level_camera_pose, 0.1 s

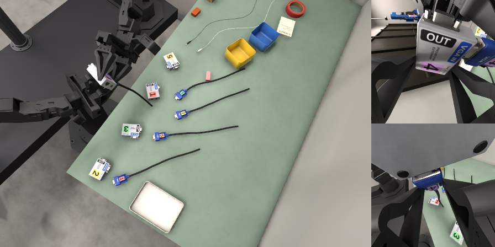R -179 689 366, 77 27 58, 61 -7 -79, 30. L -170 614 337, -30 31 -90, 36 91 19, 49. Camera 992, 6 94 33, 100 -7 0
R455672341577527558561493421030 L457654334470531410536591519049

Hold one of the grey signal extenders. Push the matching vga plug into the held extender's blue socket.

R455672342577527558561493421020 L457654334470531410536591519039
